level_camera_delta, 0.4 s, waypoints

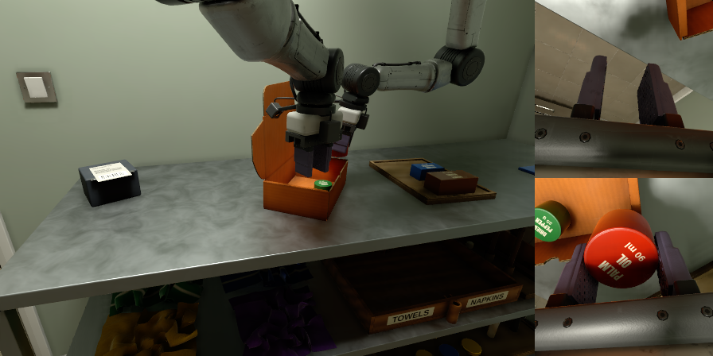R 205 225 815, -16 98 7, 40 0 92, 55. L 86 196 552, -1 100 1, 81 0 59, 33. Base. Camera 347, 0 37 93, 100 0 0

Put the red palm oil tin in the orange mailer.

R401501457500500500497 L500500500500500500500 B500500500
